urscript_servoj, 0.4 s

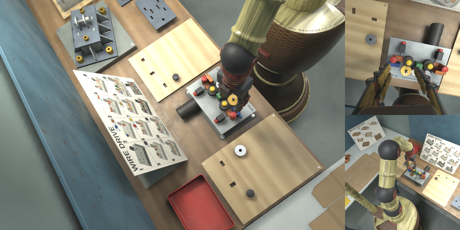R joints -11 5 29 106 -1 40 8, 504 91 151, 0 -1 -100, 7 -100 1, 60. Torso joints 268. Camera 776 287 1007, -11 -33 -94, -72 68 -15
servoj([-0.1931, 0.0933, 0.5104, 1.8416, -0.0123, 0.6955, 0.1345])
rq_move(140)
set_torso([0.268])

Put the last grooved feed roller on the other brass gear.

servoj([-0.3254, 0.2535, 0.4790, 1.6641, -0.0058, 0.7435, 0.2873])
